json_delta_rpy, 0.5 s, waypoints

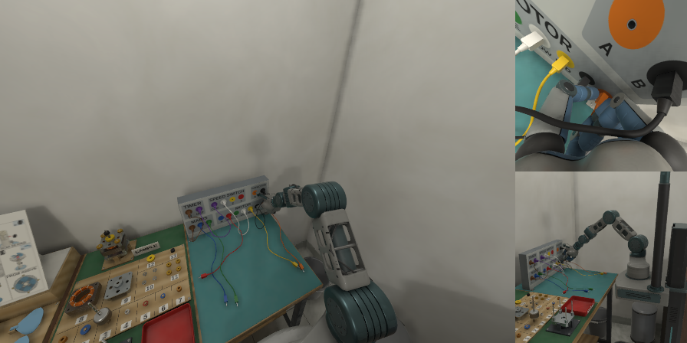R 704 -228 78, 71 2 -71, 3 -100 0, 16, tips 0 -18 154, -23 0 94, 0 17 156, 17 0 122. Base. Camera 24 126 762, 78 -35 -51, -41 -91 0

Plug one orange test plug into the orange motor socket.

{"arm": {"position": {"x": -0.4, "y": 0.6, "z": 0.8}, "rotation": {"roll": -0.1, "pitch": -0.1, "yaw": -0.1}, "grip": 0.11, "thumb": {"thumb_x": 0.0, "thumb_y": 0.7, "thumb_z": 5.9}, "index": {"index_x": -0.9, "index_y": 0.0, "index_z": 4.7}, "middle": {"middle_x": 0.0, "middle_y": 1.5, "middle_z": 0.4}, "ring": {"ring_x": 7.0, "ring_y": 0.0, "ring_z": -13.8}}, "base": {"forward": -0.2, "left": 0.0, "turn_left": -0.1}}
